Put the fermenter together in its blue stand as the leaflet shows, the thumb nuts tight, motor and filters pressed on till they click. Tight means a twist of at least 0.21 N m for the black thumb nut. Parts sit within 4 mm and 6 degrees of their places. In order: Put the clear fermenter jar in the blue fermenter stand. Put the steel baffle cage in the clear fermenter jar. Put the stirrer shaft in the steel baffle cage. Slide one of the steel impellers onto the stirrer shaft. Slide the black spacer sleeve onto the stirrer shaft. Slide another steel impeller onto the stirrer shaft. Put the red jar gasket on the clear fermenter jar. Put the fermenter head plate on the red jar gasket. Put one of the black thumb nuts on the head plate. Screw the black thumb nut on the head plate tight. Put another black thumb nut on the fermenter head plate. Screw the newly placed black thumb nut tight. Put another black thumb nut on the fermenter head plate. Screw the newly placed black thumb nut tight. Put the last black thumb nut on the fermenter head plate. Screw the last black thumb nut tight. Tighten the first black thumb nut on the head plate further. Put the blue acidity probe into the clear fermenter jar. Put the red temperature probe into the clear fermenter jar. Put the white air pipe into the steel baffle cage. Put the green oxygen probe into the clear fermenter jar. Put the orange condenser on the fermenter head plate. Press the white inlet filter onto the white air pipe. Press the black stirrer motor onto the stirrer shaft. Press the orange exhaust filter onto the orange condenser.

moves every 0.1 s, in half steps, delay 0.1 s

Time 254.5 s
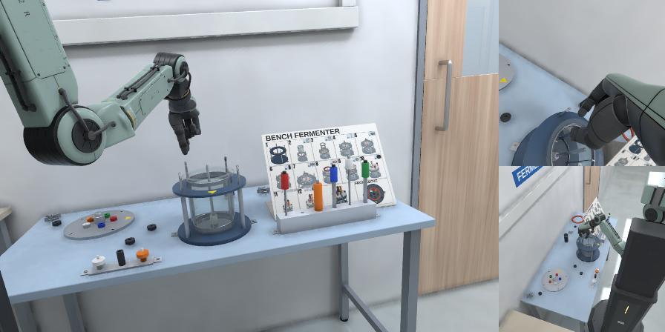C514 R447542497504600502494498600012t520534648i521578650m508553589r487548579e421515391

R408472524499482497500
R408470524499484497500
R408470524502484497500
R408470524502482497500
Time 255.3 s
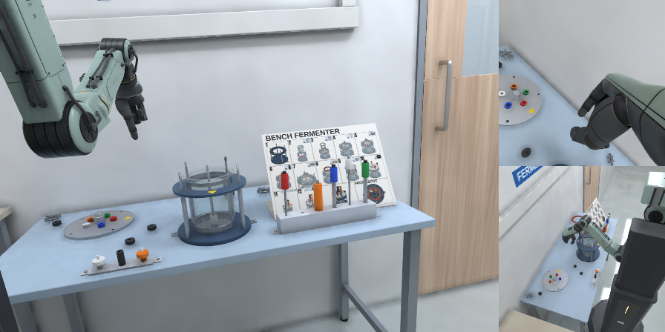C514 R406529507510599504469499595012t520534648i521578650m508553589r487548579e414513402

R458486509501492498500
R479494504
hold
hold
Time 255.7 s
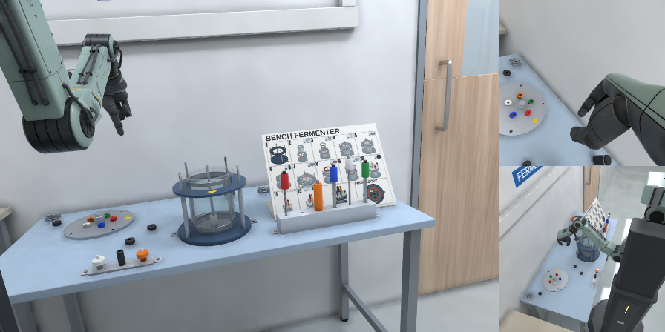C514 R396526509511599506462499593012t520534648i521578650m508553589r487548579e411512405

hold
hold
hold
R500506500e499510502
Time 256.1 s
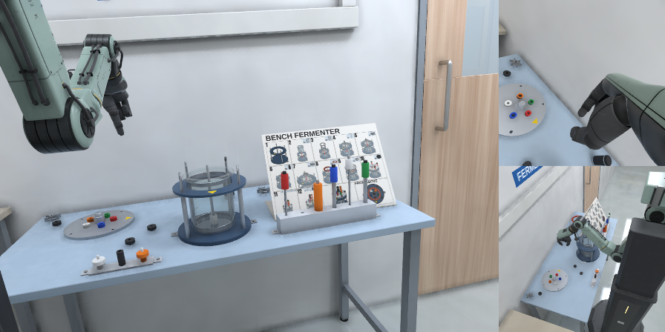C514 R396526509511599506462499593012t520534648i521578650m508553589r487548579e411512405

R500516500e499520502
R500526500e500526500
R500532500e500532500
R500540500e501538498
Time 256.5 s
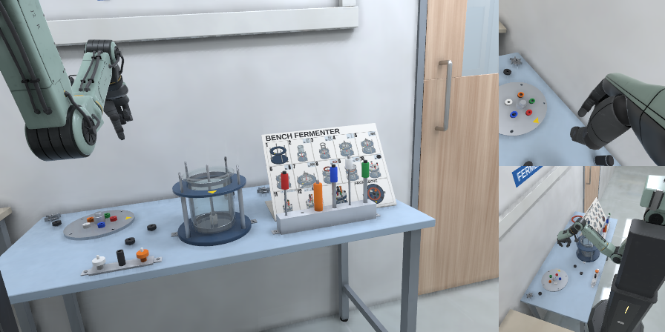C514 R396531509511599506462499593012t520534648i521578650m508553589r487548579e411515405

R500546500e500542496
R500548500e500542496
R500546500e499542497
R500540500e500540500
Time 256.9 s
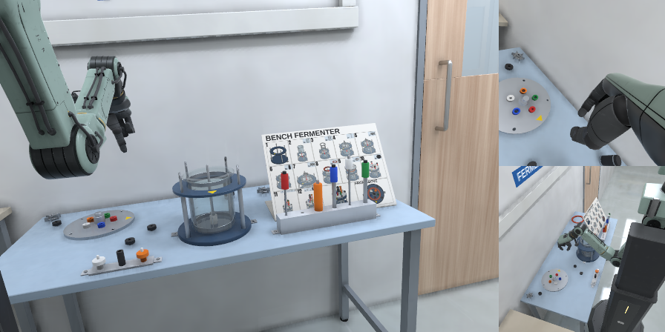C514 R396541509511599506462499593012t520534648i521578650m508553589r487548579e411524405

R501538498e500540500
R501540498e500540500
R500538500e500540500
R500538500e500540500
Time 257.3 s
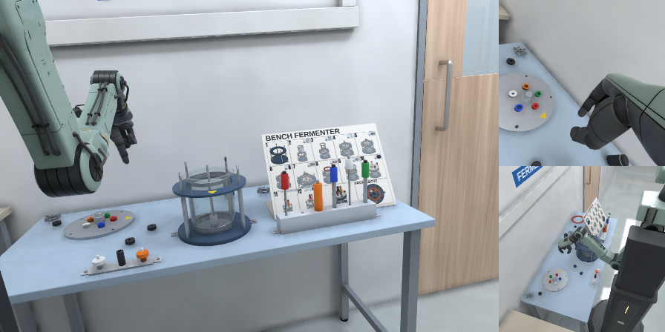C514 R396550509511599506462499593012t520534648i521578650m508553589r487548579e411533405

R500538500e500540500
R500542500e500540500
R500540500e500540500
R498540499e500540500
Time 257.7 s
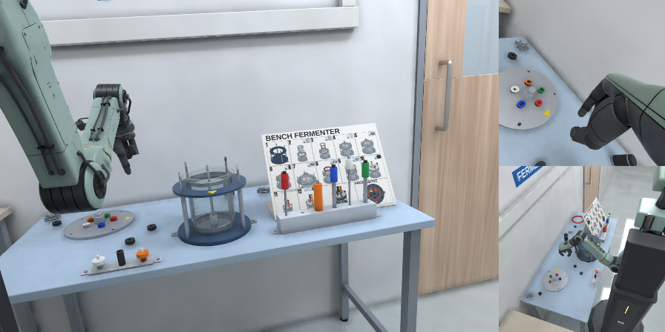C514 R396559509511599506462499593012t520534648i521578650m508553589r487548579e411542405

R498538499e500540500
R500538500e500540500
R500538500e500540500
R500538500e500540500
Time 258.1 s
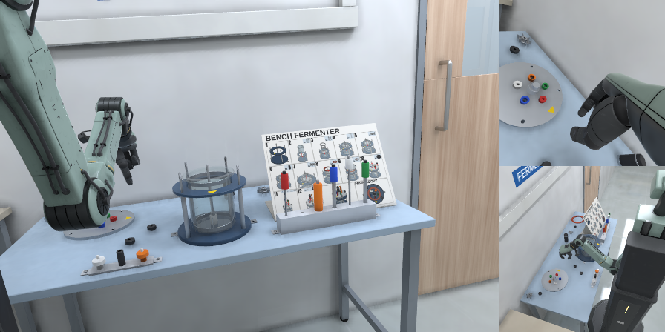C514 R396568509511599506462499593012t520534648i521578650m508553589r487548579e411551405

R500540500e500540500
R500540500e500540500
R501540498e500540500
R501540498e500540500
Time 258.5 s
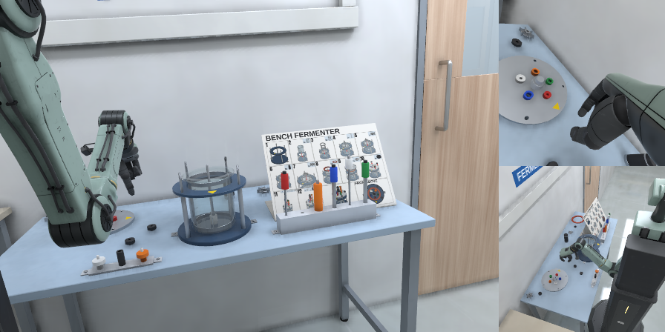C514 R396577509511599506462499593012t520534648i521578650m508553589r487548579e411560405

R500538500e500540500
R500536500e499540502
R500540500e500540500
R500542500e500540500
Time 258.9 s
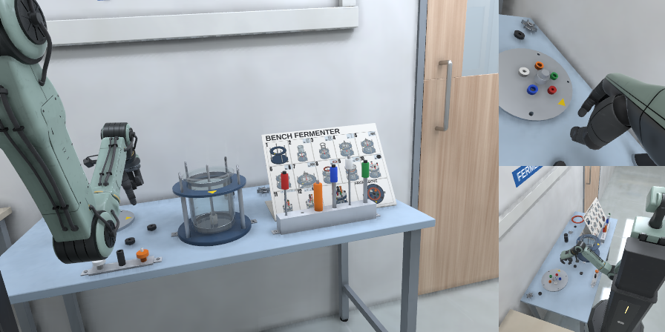C514 R396586509511599506462499593012t520534648i521578650m508553589r487548579e411569405

R500538500e500540500
R500532500e501538503
R500524500e499536506
R500516500e500524504
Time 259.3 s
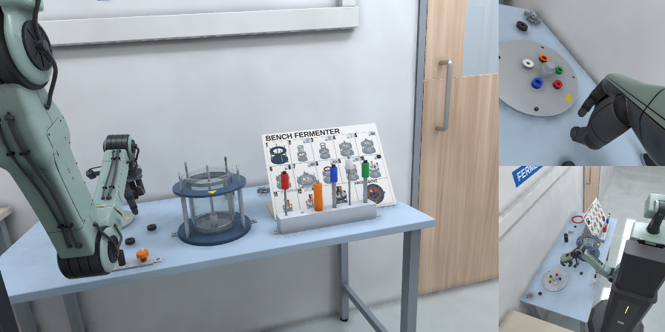C514 R396594509511599506462499593012t520534648i521578650m508553589r487548579e411578405

hold
R500502500
hold
hold
hold
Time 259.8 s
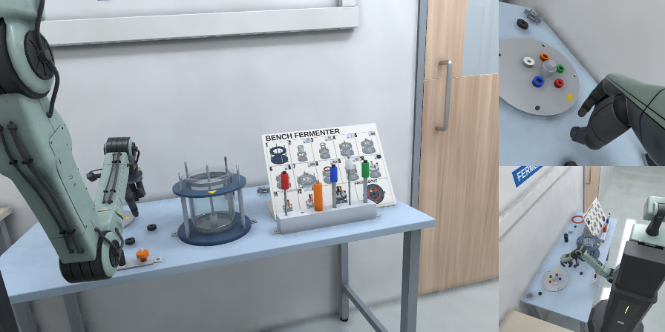C514 R396595509511599506462499593012t520534648i521578650m508553589r487548579e411581406

R480496507500496500500t499497500i499503500
R457492515501494498500t499494500i499506500
R435488521501492498500t500495500
R419484525502488497500
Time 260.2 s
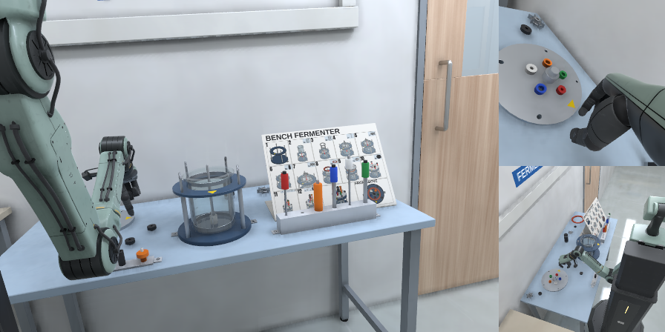C514 R390594511511599506459499591018t519530648i520582650m508553589r487548579e410580408

R410482529502486497500
R404482531501486498500
R404482531502486497500
R404484531502486497500
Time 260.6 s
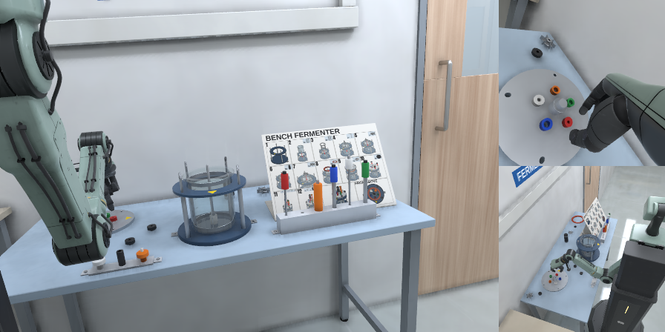C514 R369590518513599508450500587020t520529648i520584650m508553589r487548579e402576416

R404490531503486499500
R404494531503488499500
R404498531504488498500
R403502532504486498500
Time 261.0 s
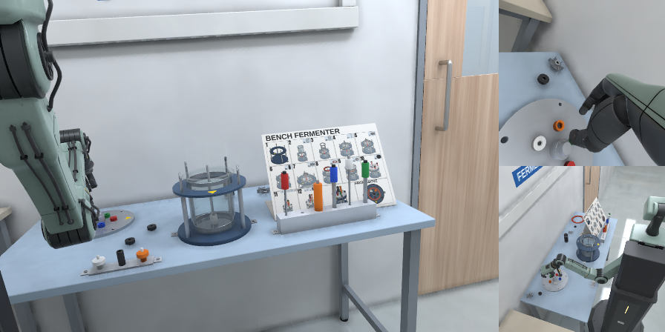C514 R348588525515598510442500581020t520529648i520584650m508553589r487548579e392569425

R404506531503486499500
R406510532503486499500
R406514532505486499500
R407514530504486500500
